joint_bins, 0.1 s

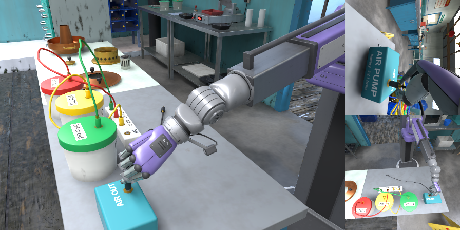R joints 2 80 186 -23 -26 -31, 869 -87 112, 35 -62 -70, 88 48 1, 2, tips 15 32 122, 16 63 122, 6 36 86, -9 31 78, -18 32 69. Torso joints 697. Base. Camera 1084 356 521, -53 -70 -47, -80 60 0

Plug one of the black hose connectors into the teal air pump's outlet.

128 128 128 128 128 128 0 128 128 128 128 130 128 128 128 128 128 128 128 128 128 128 128 128 128 128
